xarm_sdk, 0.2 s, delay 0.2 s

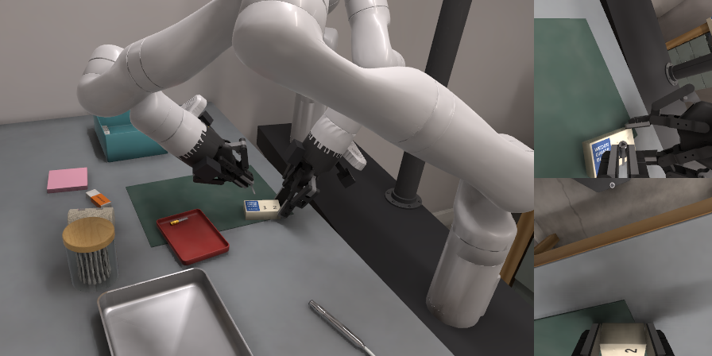R 287 66 833, 44 -9 -89, 20 98 0, 39. L 375 42 885, -72 -10 -68, -67 32 67, 7. Camera 614 764 1345, -32 -79 -52, -94 33 8
right.set_servo_cartesian([287.5, 66.0, 833.1, -179.9, 26.8, 168.8])
right.set_gripper_position(391)
left.set_servo_cartesian([374.8, 41.9, 885.4, 135.8, -17.4, -99.2])
left.set_gripper_position(67)

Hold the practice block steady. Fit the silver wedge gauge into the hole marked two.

right.set_servo_cartesian([287.5, 65.4, 833.1, -179.9, 26.8, 169.3])
right.set_gripper_position(294)
left.set_servo_cartesian([352.8, 43.3, 883.5, 138.5, -38.3, -122.0])
left.set_gripper_position(0)
